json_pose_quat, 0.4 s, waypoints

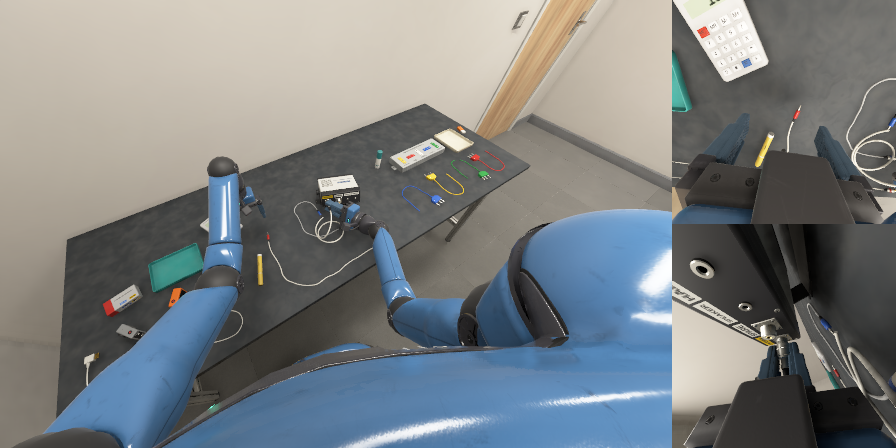R 656 -168 81, 79 61 -6, -23 21 -95, 17. L 653 133 123, 0 0 -100, 14 -99 0, 94. Camera 99 -22 771, 55 -17 -82, -30 -95 0
{"right": {"position": [0.656, -0.168, 0.081], "rotation": [0.653, -0.595, 0.421, -0.205], "gripper": 0.017}, "left": {"position": [0.653, 0.133, 0.123], "rotation": [0.001, -0.998, -0.069, 0.001], "gripper": 0.094}}

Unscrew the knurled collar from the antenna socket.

{"right": {"position": [0.656, -0.167, 0.081], "rotation": [0.463, -0.790, 0.320, -0.244], "gripper": 0.000}, "left": {"position": [0.652, 0.133, 0.123]}}
